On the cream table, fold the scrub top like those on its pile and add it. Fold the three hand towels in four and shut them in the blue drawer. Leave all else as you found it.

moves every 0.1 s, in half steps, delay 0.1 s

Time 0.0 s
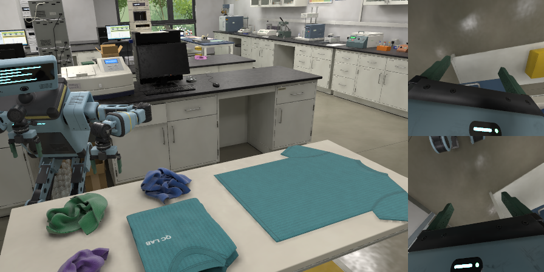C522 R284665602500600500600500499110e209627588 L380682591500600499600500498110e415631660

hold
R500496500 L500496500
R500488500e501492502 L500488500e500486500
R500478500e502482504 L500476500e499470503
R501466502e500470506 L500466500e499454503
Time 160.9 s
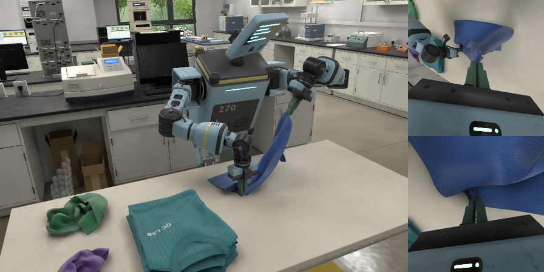C522 R534681531500600500590500543004e463611559 L588609575453587482581550532003e662588639

R500466500492498497500 L513492499491508495500
R500462500492498497500 L513492499491508495500
R500462500490498498500 L513494499491508493500
R500462500490498498500 L513494499491508493500
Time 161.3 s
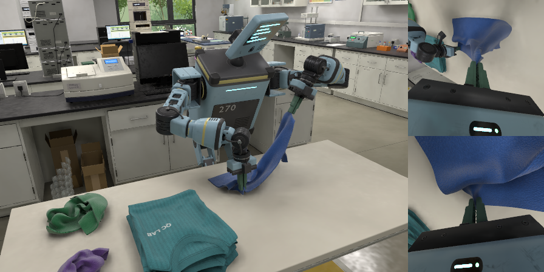C522 R534674532502600494590500544004e460608559 L591608575456587479584548525003e663588640

R500462500492496497500 L513494499491508493500
R500462500492496497500e487476501 L514494498491508493500
R500448500491494495500 L522490495489512489500
R498434501491492493500 L530486494486516488500
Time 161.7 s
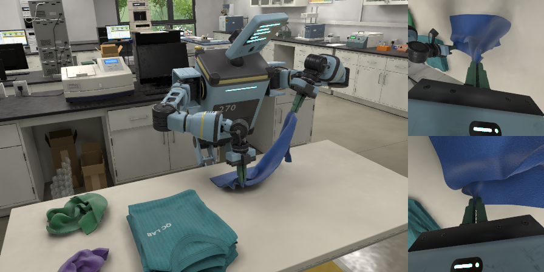C522 R534666531505599488589501546004e457604559 L593607574459588476588545517003e664587641

R497426499489492494500 L534484493488518488500
R499426498489492494500 L534484493488518486500
R499426498491492493500 L534484493488518486500
R499426498491492493500e483466505 L534484493488518486500
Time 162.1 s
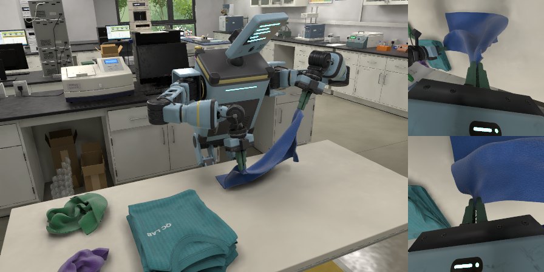C522 R534651531511597480586501551004e452598560 L600604573464589472593538501003e665586643

R500426500491492493500e487462505 L534484493488518486500
R500426500491490493500 L534484493488516488500
R500424500491490493500 L534482493488516488500
R497426499491492493500 L534484493488518486500
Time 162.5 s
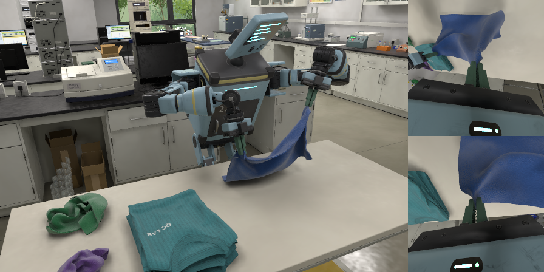C522 R534634531517595474583500556004e449590562 L608600571469590468595528486003e665584645

R499426498489492494500 L532484493488518486500
R500426500489490494500 L532484493488518486500
R500424500491490493500 L534484493488518486500
R499426498491492493500e489472509 L534484493488518488500e502496506
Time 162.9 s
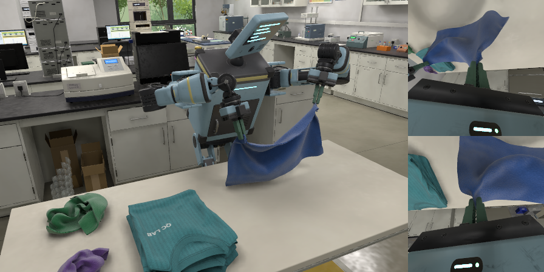C522 R533618531524592468579501561004e446585563 L615596570474589464595516472003e666583647

R499426498491492493500e489472509 L533482491488516488500e505490511
R500424500488492492500e493470509 L533482491488516486500
R498428501489492494500 L532484493488518486500
R498428501491492493500 L530484494488516488500
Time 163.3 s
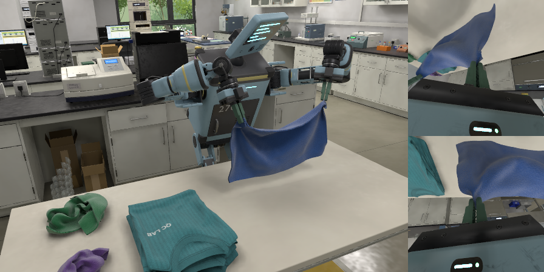C522 R533602530531588463576501565004e444579565 L622593568478588459591503459003e667582649

R500454500494494496500 L520488496492510492500
L506498498497504497500
hold
hold
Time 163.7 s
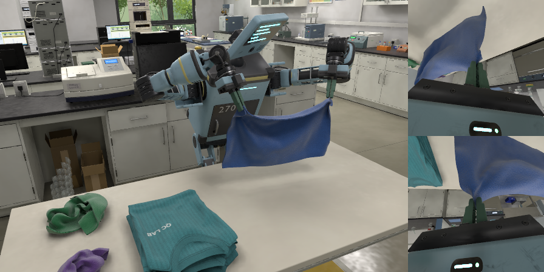C522 R533592530535585460573502568004e444576566 L626591567480587455587496452003e668582650

R500500500
hold
hold
hold
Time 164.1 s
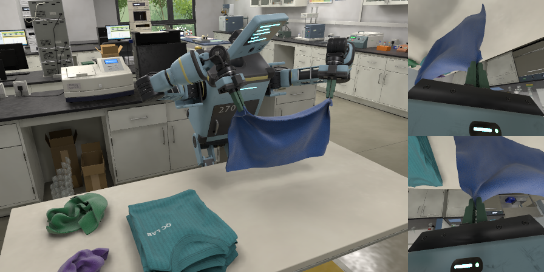C522 R533592530535585460573502568004e444576566 L626591567480587455588496452003e668582650

hold
hold
hold
hold
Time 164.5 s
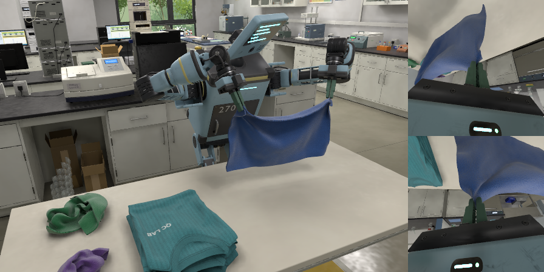C522 R533592530535585460573502568004e444576566 L626591567480587455588496452003e668582650

hold
hold
hold
hold
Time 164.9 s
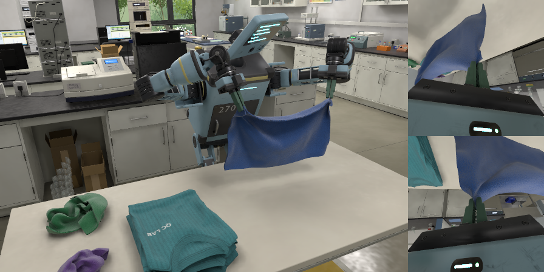C522 R533592530535585460573502568004e444576566 L626591567480587455588496452003e668582650

hold
hold
hold
hold
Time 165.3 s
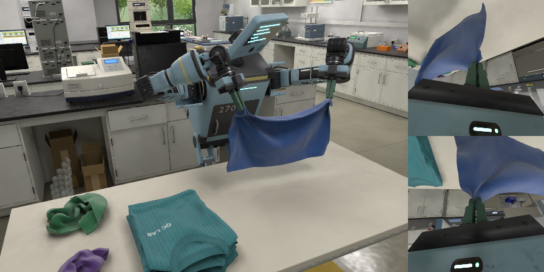C522 R533592530535585460573502568004e444576566 L626591567480587455588496452003e668582650

hold
hold
hold
hold
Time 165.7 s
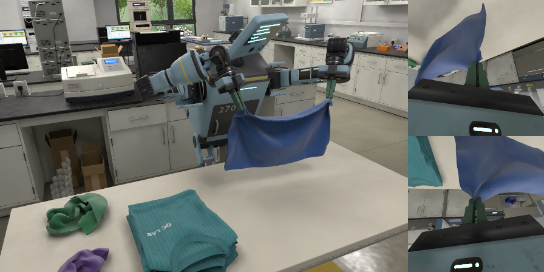C522 R533592530535585460573502568004e444576566 L626591567480587455588496452003e668582650

hold
hold
hold
hold
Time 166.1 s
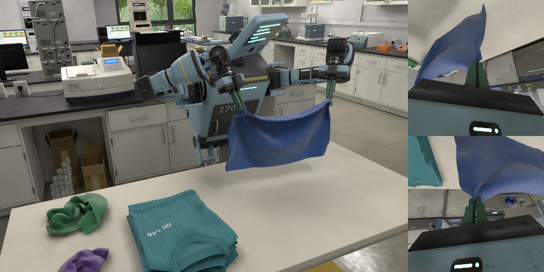C522 R533592530535585460573502568004e444576566 L626591567480587455588496452003e668582650

hold
hold
hold
hold
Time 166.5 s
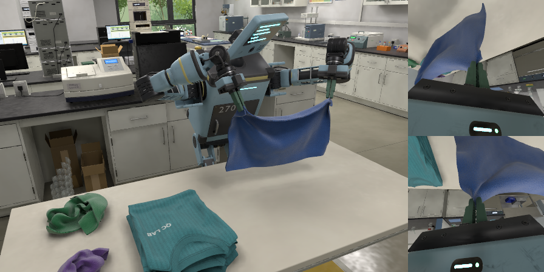C522 R533592530535585460573502568004e444576566 L626591567480587455588496452003e668582650

R509506475497500499500 L512506476495498498500
R518512449497502499500 L523514451491496493500
R523518436496504500500 L529518440489496494500e493504483
R523518436496504500500 L529516440488496492500e492502486
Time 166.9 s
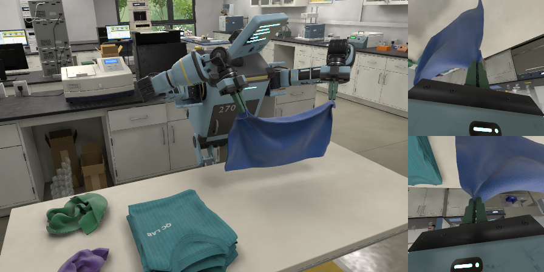C522 R535593525534584459574502567004e447577565 L628592562482586452588492453003e667583648

R520514440496504500500 L528514443488496492500
R520512440493504499500 L526514444486496493500
R520520440496506500500 L528520443488494492500
R522516439496506500500 L528516441488494492500
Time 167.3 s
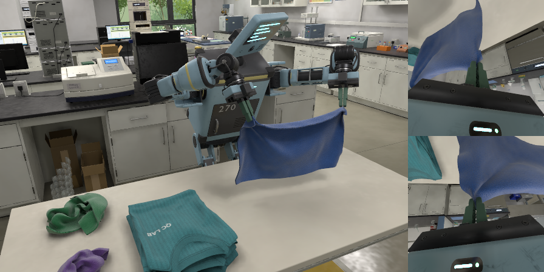C522 R539597512533583455576504565004e453579562 L635596549488582445589484457003e665585644

R522514439493504499500 L528516441487494495500
R519516447493504499500 L526518448489496494500
R508524473e511504495 L513524475491498495500
R498534501 L501534502e511514515
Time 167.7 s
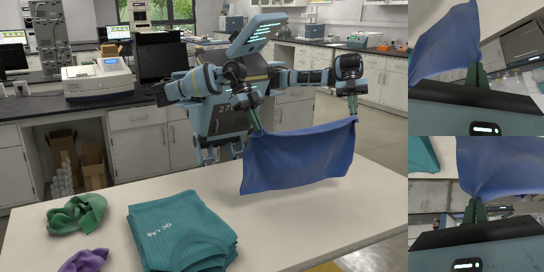C522 R544601499532581451578506562004e461581560 L640599536493578438590477462003e662587639

R494536516 L494540518
R492536518500500500500 L491534521500500500500
R489540522503500503500 L492540523504500500500
R488530524505500502500 L491530525505500502500
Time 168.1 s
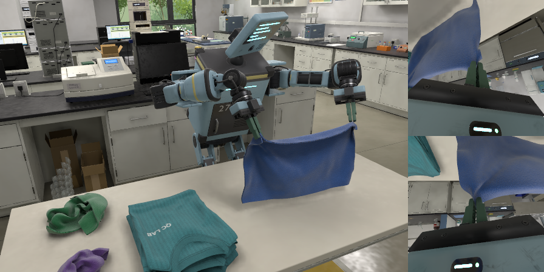C522 R543609501532581451579506561004e458583560 L640607538494577436589475463003e665591643

R488528529505500502500 L489528531505502502500
R487528531505498502500 L487528531505502502500
R486528530506498504500 L489528531505502502500
R488528529 L489528531505502502500
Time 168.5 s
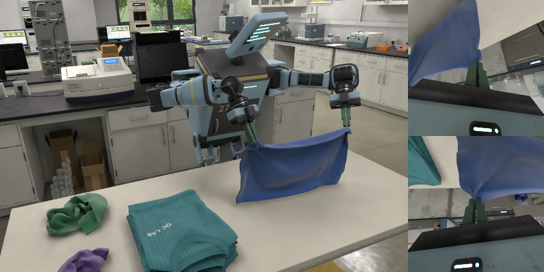C522 R541615507531583454578505562004e454586561 L637614544493579439589478461003e667594646

R488530529505500502500 L488528529505502502500
R489530531505498502500 L489528531505502502500
R486530534508498503500 L487530536507502501500
R484530539509498505500 L485530541507504501500e512504523
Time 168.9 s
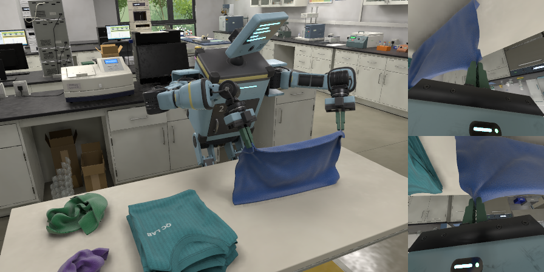C522 R538622513530585457578504563004e450589562 L635620551490581442589481459003e669597651

R483532542509500505500e482506508 L483532542508504503500e512502523
R482532544509500505500e477508507 L483530544508504503500
R483528542508498503500e482504508 L483528544508504503500
R483536542510498504500e483510507 L482536544510504504500
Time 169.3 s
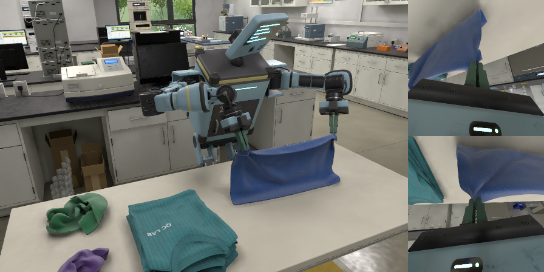C522 R535628522528588463577502563004e445591563 L631627560488584447589485456003e672598656

R483532542508498503500 L483532542510504504500
R483532542508498503500 L483532542510504502500
R483532542510498504500 L483532544508502503500
R483530542510498504500 L483530544508502503500
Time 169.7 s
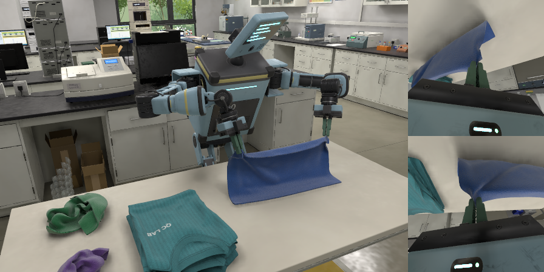C522 R531636531526591469577500564004e441593565 L628634569485587453588490453003e673600661

R482530544509498505500 L482530546511504500500
R481528547509498507500 L481526547514504496500
R481526547510500509500 L481524547514504496500
R481526547510498509500 L482524546514504496500
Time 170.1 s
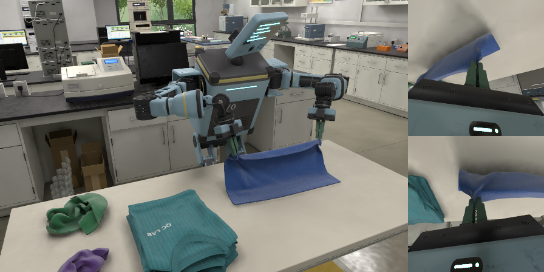C522 R527642541523594475576499565004e438595566 L624640579484590460587493451003e674601665

R482526546509498507500 L482526546516504496500
R482526546509498507500e493500503 L481526547516502496500
R481526547510498509500 L481524547514504496500e501502502
R481524547510498509500 L481524549514504496500e502496504
